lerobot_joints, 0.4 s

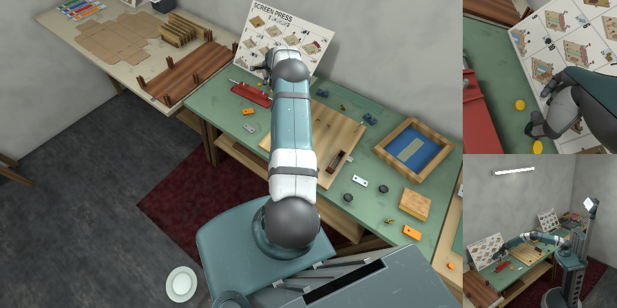R joints 25 71 53 19 0, 754 -309 15, 0 0 -100, 90 -43 0, 19, tips 17 23 106, 17 71 108, 6 43 74. Torso joints 695. Base. Camera 1 151 766, 47 -18 -86, -35 -94 0
{"j1.pos": 25.2, "j2.pos": 71.0, "j3.pos": 52.9, "j4.pos": 19.4, "j5.pos": 0.1, "grip.pos": 20, "thumb_x.pos": 16.6, "thumb_y.pos": 23.2, "thumb_z.pos": 106.3, "index_x.pos": 16.9, "index_y.pos": 70.7, "index_z.pos": 107.7, "middle_x.pos": 6.5, "middle_y.pos": 43.5, "middle_z.pos": 74.4, "t1.pos": 694.8, "forward.pos": 0.0, "left.pos": 0.0, "turn_left.pos": 0.0}

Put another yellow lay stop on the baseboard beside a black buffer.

{"j1.pos": 25.1, "j2.pos": 71.6, "j3.pos": 52.0, "j4.pos": 19.7, "j5.pos": 0.2, "grip.pos": 20, "thumb_x.pos": 16.5, "thumb_y.pos": 23.0, "thumb_z.pos": 106.3, "index_x.pos": 16.5, "index_y.pos": 71.0, "index_z.pos": 107.7, "middle_x.pos": 5.7, "middle_y.pos": 43.7, "middle_z.pos": 74.4, "t1.pos": 694.8, "forward.pos": 0.0, "left.pos": 0.0, "turn_left.pos": 0.0}
